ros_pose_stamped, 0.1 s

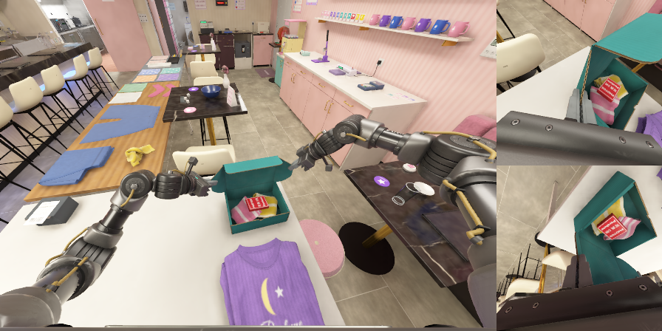R 655 -194 223, 21 49 -84, -93 38 -1, 2. L 576 147 213, 59 -49 -64, -65 -76 0, 2. Base. Head 0 45. Camera 132 0 757, 71 0 -71, 0 -100 0
right_pose: {position: {x: 0.6554, y: -0.1944, z: 0.2234}, orientation: {x: -0.536, y: 0.797, z: 0.154, w: 0.233}}
right_gripper: {position: 0.0021}
left_pose: {position: {x: 0.5757, y: 0.1466, z: 0.2133}, orientation: {x: 0.850, y: -0.312, z: 0.398, w: 0.145}}
left_gripper: {position: 0.0021}
base: {forward: 0.0000, left: 0.0000, turn_left: 0.000}
head: {pan: 0.001, tilt: 0.785}

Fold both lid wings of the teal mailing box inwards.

right_pose: {position: {x: 0.6464, y: -0.1908, z: 0.2236}, orientation: {x: -0.487, y: 0.826, z: 0.145, w: 0.245}}
right_gripper: {position: 0.0000}
left_pose: {position: {x: 0.5713, y: 0.1406, z: 0.2132}, orientation: {x: 0.866, y: -0.266, z: 0.406, w: 0.123}}
left_gripper: {position: 0.0000}
head: {pan: 0.002, tilt: 0.785}
